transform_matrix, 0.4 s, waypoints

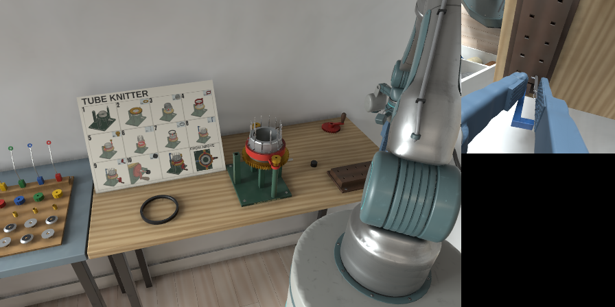R 519 -191 84, -1 0 -100, 96 28 -1, 17. Base. Camera -370 258 727, 80 4 -60, 4 -100 -3
matrix: -0.280 0.960 -0.015 0.519 0.960 0.280 0.001 -0.191 0.005 -0.014 -1.000 0.084; gripper: 0.017
base: 0.000 0.000 0.000

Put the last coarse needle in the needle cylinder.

matrix: -0.275 0.961 -0.013 0.520 0.961 0.276 0.000 -0.189 0.004 -0.012 -1.000 0.084
base: 0.000 0.001 0.000
